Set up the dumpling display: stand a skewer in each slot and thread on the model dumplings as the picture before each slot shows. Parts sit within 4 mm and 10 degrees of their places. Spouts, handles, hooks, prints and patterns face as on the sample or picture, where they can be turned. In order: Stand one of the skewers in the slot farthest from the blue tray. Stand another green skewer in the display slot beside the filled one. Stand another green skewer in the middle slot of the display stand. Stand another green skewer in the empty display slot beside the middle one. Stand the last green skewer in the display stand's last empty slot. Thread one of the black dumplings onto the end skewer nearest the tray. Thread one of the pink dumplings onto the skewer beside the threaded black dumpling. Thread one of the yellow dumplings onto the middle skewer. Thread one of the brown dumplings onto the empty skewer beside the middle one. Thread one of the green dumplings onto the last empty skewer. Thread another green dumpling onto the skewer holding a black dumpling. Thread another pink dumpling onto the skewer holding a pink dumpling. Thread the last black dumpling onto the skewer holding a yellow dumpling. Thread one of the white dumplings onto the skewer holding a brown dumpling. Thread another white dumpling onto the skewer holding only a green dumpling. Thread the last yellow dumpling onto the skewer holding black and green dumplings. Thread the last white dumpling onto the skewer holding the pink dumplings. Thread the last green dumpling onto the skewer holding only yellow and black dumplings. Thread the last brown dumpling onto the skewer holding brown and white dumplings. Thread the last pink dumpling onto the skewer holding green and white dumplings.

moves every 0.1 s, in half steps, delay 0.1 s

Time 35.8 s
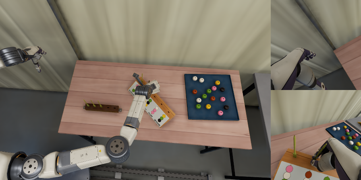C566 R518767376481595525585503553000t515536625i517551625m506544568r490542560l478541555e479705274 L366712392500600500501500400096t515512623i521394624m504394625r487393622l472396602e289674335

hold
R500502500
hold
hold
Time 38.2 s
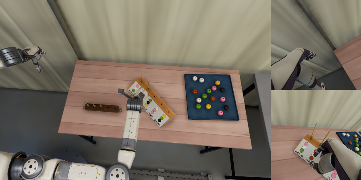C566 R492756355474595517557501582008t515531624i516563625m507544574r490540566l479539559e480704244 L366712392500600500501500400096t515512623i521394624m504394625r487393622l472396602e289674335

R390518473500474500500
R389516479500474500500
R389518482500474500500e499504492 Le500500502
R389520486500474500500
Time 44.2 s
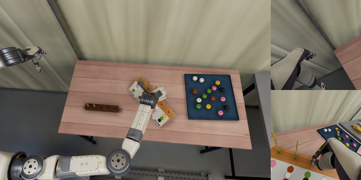C566 R527759363486595527584497554000t515540625i516554626m507544568r490541560l479540555e481704261 L366712392500600500501500400096t515512623i521394624m504394625r487393622l472396602e289675335

R504518500
R500516502
R500510500
R500504500
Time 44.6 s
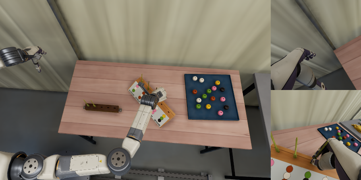C566 R527762363486595527584498554000t515540625i516554626m507544568r490541560l479540555e480704262 L366712392500600500501500400096t515512623i521394624m504394625r487393622l472396602e289675335

hold
hold
R500510500
R500520500
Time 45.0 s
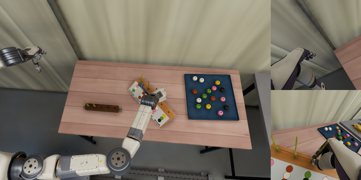C566 R527763363486595527584497554000t515540625i516554626m507544568r490541560l479540555e480704262 L366712392500600500501500400096t515512623i521394624m504394625r487393622l472396602e289675335

R500526500
R500524500
R500514500
hold
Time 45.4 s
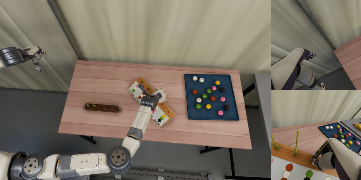C566 R527767363486595527584497554000t515540625i516554626m507544568r490541560l479540555e480704263 L366712392500600500501500400096t515512623i521394624m504394625r487393622l472396602e289675335

hold
hold
hold
hold
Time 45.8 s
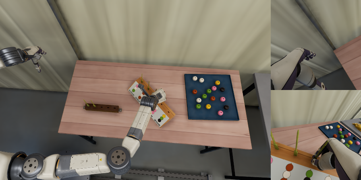C566 R527767363486595527584497554000t515540625i516554626m507544568r490541560l479540555e480704263 L366712392500600500501500400096t515512623i521394624m504394625r487393622l472396602e289675335

Rt502505499i501495499
Rt500501500i500498500
Rt500499500i500501500
Rt499497500i499504500
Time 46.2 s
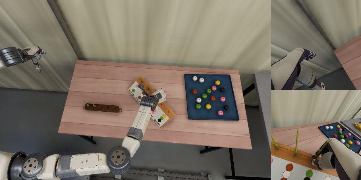C566 R527767363486595527584497554000t515538625i516554626m507544568r490541560l479540555e480704263 L366712392500600500501500400096t515512623i521394624m504394625r487393622l472396602e289675335

Rt500495500i499506500
Rt500490499i499510499m500500503r500500502l500500502
R500500500t500494499i499507499m500500502r500499504l500499503
Rt500497499i500503499m500500502r500499505
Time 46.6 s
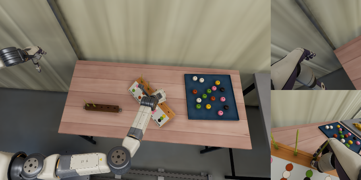C566 R527768363486595527584498554008t515531624i515562625m507544570r490541562l478540556e480704263 L366712392500600500501500400096t515512623i521394624m504394625r487393622l472396602e289675335

Rm500500502r500500502l500499503
Rr500500502
R502496498m500500502
R504482494m499500502
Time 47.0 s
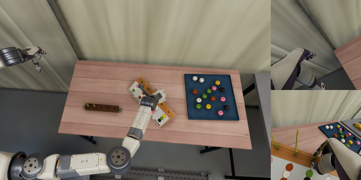C566 R527768363486595527584498554008t515531624i516563625m507544572r490540565l478539559e480704263 L366712392500600500501500400096t515512623i521394624m504394625r487393622l472396602e289675335

R507464488
R508448476500494500500m500500502
R500440466500488500500m500500501
R477448452500480500500
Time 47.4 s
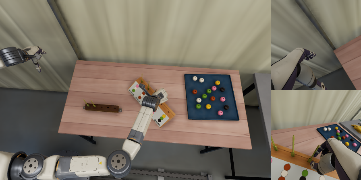C566 R528758358485595526582497557007t515531624i516563625m506543574r490540566l478539559e481703257 L366712392500600500500500400096t515512623i521394624m504394625r487393622l472396602e289675335

R451460447500476500500e497504426 Le500498500
R427478449500474502500
R407492456500474502500
R396504465498474502500
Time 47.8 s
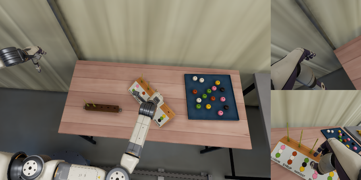C566 R514752348481595523571497570007t515531624i516563625m506543574r490540566l478539559e479704241 L366712392500600500500500400096t515512623i521394624m504394625r487393622l472396602e289674335

R391510475498476500500
R391514483498476502500e490504465
R389516488498478502500e492506469
R390516495500478502500
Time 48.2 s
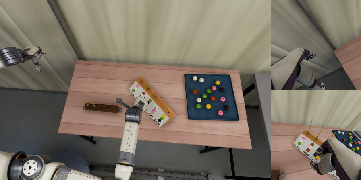C566 R491755344477596518558498581007t515531624i516563625m506543574r490540566l478539559e477704232 L366712392500600500501500400096t515512623i521394624m504394625r487393622l472396602e289674335

R390516499500478502500
R390516503498478502500
R391518505498480500500
R391520509500480500500e503502520
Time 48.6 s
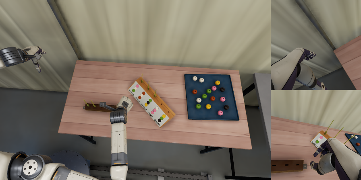C566 R468758344475596514545499589007t515531624i516563625m506543574r490540566l478539559e477703232 L366712392500600500501500400096t515512623i521394624m504394625r487393622l472396602e289674335

R391520511500480502500e506508528
R391518513500478502500
R393520515498476500500
R399526517498474500500
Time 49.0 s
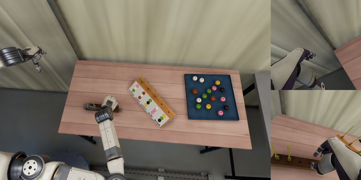C566 R445762346473596510531499595007t515531624i516563625m506543574r490540566l478539559e479704240 L366712392500600500501500400096t515512623i521394624m504394625r487393622l472396602e289674335

R411528516500474502500
R437532510500478502500
R468534506500486500500
R484536503500494500500
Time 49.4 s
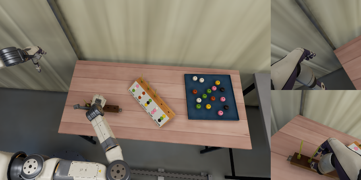C566 R432769348471596505516500599007t515531624i516563625m506543574r490540566l478539559e480704250 L366712392500600500501500400096t515512623i521394624m504394625r487393622l472396602e289674335

R490532501
R496520500
hold
hold
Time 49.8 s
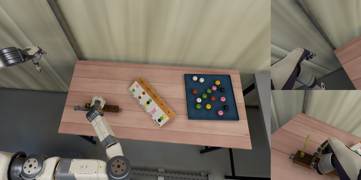C566 R430773348471596505515500599007t515531624i516563625m506543574r490540566l478539559e481704253 L366712392500600500500500400096t515512623i521394624m504394625r487393622l472396602e289674335

hold
Rt500504500i500496500
hold
hold
Rt500503500i500496500
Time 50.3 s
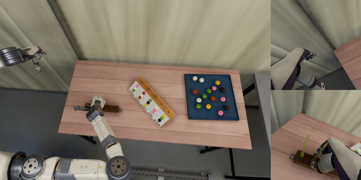C566 R430773348471596505515500599002t515534624i516559625m506543574r490540566l478539559e481704253 L366712392500600500501500400096t515512623i521394624m504394625r487393622l472396602e289674335

Rt500503500i501496500
Rt500503500
Rt500503500i501496500
Rt500503500i500496500
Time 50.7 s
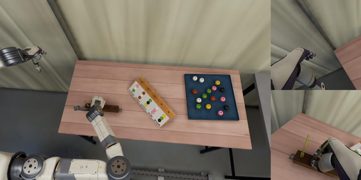C566 R430773348471596505515500599000t515537624i517555625m506543574r490540566l478539559e481704253 L366712392500600500501500400096t515512623i521394624m504394625r487393622l472396602e289674335

Rt500504500i500496500
Rt500502499i500498499
Rt500504498i500496498m500500498r500501498l501501498
Rm500500497r500500497
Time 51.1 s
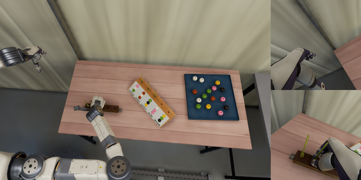C566 R430773348471596505515500599000t515538624i516554625m506544574r490540565l478539559e481704253 L366712392500600500501500400096t515512623i521394624m504394625r487393622l472396602e289674335

R498488500t500506499i501494499m500500497l501500497
R498472500m500500497r500500497l500500498
R500456500500502500500m500500497l500500498
R504450498500506500500
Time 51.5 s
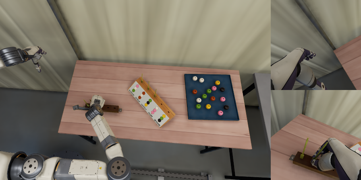C566 R430768348471596505516500599000t515539625i516553626m506544570r491540562l479540556e481703251 L366712392500600500501500400096t515512623i521394624m504394625r487393622l472396602e289674335

R524454500500514500500m500500498r499501498l500501499
R552462501500526500500
R582472502500530500500e493506457
R602480501500530500500e495508458
